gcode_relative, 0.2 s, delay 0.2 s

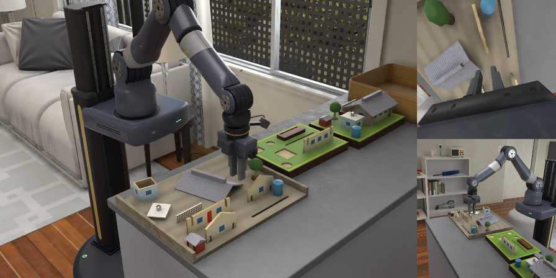R 597 -118 114, 0 1 -100, 99 -16 0, 22. Base. Camera 1328 -1075 822, -59 68 -44, 77 64 -3

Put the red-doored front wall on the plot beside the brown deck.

G91 G1 X-2.5 Y-38.3 Z-9.1
